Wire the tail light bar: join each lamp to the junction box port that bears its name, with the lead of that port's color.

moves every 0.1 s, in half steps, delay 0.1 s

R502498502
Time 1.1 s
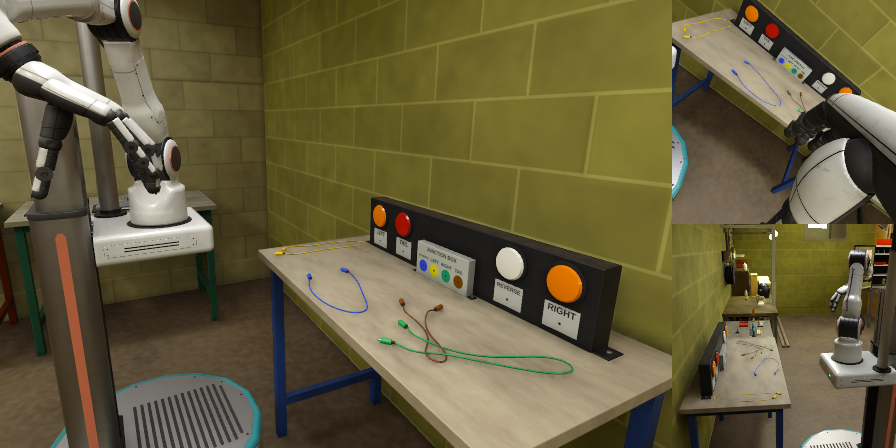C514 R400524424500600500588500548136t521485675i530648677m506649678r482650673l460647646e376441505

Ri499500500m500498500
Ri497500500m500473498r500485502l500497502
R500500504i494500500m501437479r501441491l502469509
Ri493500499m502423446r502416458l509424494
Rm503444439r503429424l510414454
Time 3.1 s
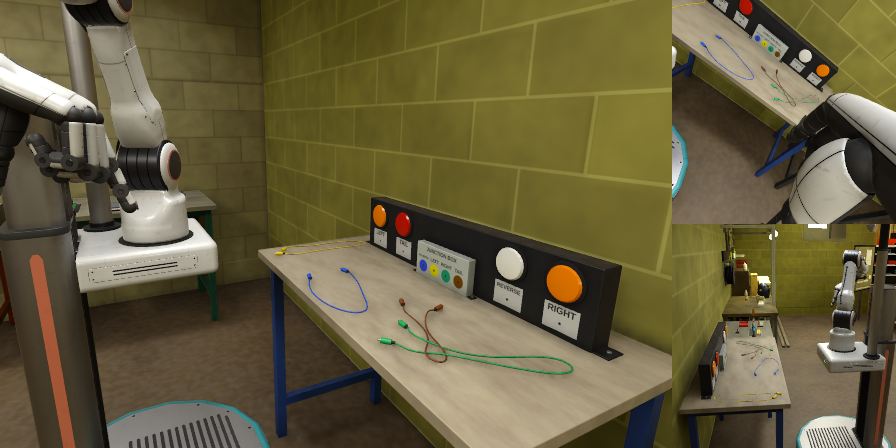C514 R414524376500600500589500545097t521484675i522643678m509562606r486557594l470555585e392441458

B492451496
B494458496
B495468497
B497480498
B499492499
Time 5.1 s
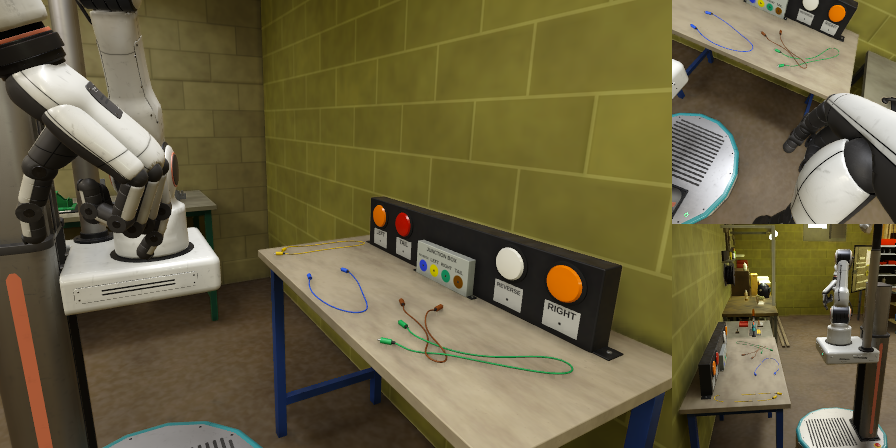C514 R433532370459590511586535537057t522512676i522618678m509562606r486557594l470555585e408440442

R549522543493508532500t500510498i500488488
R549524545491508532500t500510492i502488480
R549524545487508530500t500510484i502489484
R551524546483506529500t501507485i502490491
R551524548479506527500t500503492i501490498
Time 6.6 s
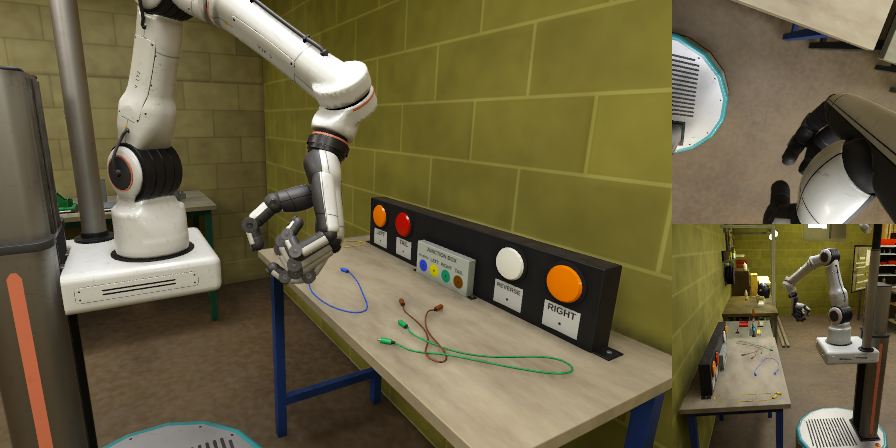C514 R474551405420555477560577477011t524543654i525588656m509562605r486557593l470555584e424439461

R551526548471500481500t500502500i499501500m500500501r500500501l500500501
R549526549475500479500t500501501
R549524547477500477500i500501500r500500501
R551524546479500473500
R551524546483500470500
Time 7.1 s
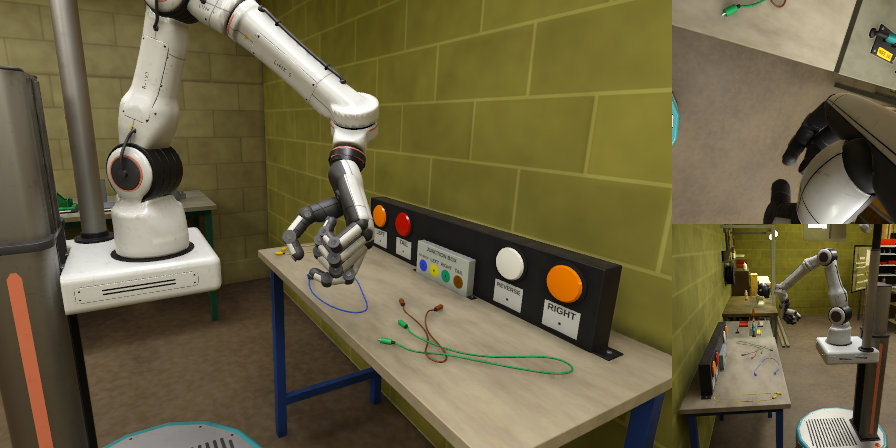C514 R490559417432562462573556460009t524544654i525589656m509562606r486557594l469555585e426439467

R549524549487500468500
R549524547491502466500
R549526547493502466500
R549526547497502466500
R549526545499504466500
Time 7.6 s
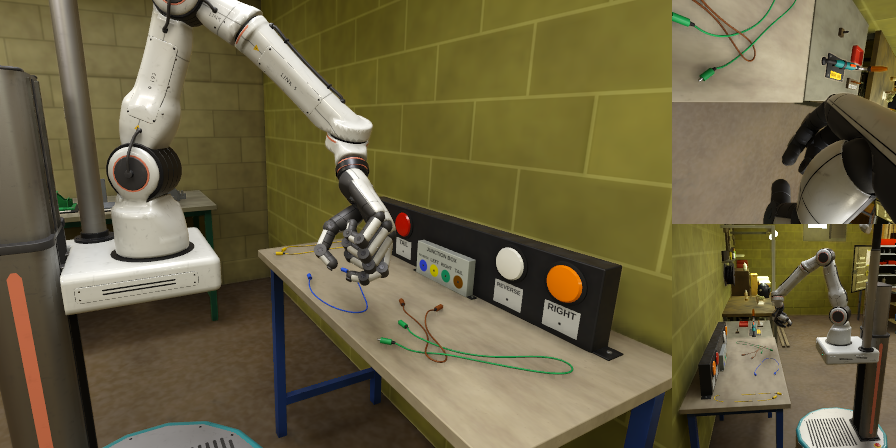C514 R505567430452576456585528455009t524545654i525589656m509562606r486557594l469555585e428439471

R549524543503504466500
R549526545507504466500
R549526545509506468500
R551526544513506468500
R553526544515506468500
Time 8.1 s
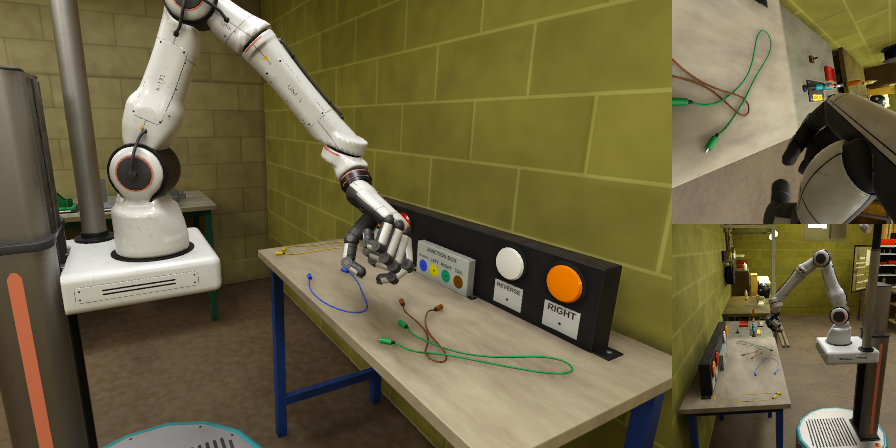C514 R521575443475589463587504452009t524545654i525589656m509562606r486557594l469555585e433441474

R549526543517508467500
R551526542521510469500
R551526544523510471500
R551526542523510473500
R551526542525510475500
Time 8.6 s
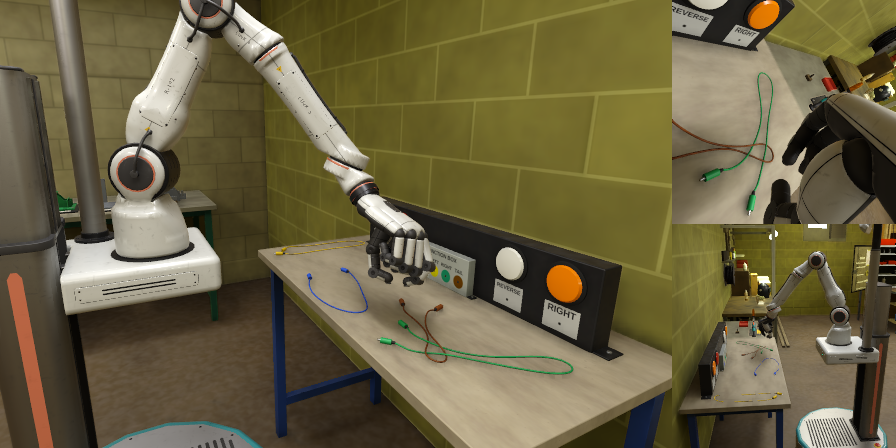C514 R536583456497598481582492444009t524545654i525589656m509562606r486557594l469555585e440444476

R553526542527510477500
R551524542529512477500
R551526540531514479500
R551526540530512483500
R549528537530512485500
